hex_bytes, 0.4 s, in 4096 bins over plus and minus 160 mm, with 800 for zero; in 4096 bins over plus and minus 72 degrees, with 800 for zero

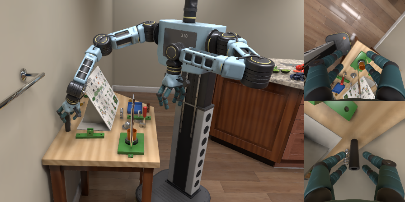R -413 601 1143, -34 87 36, -72 1 -70, 37, tips 19 -27 131, 19 27 131, -19 28 131, -19 -28 131. L 106 395 927, 0 100 0, -81 0 -58, 54, tips 18 35 131, 19 -35 131, -19 -36 131, -19 35 131. Base. Camera 1455, 2 39 92, 100 -6 0

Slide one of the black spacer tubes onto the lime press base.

806800812800800800BB98008168048007CC7FE8007D57F980082A7F9800800800800800800845800800800800800800800800800800800800800800800
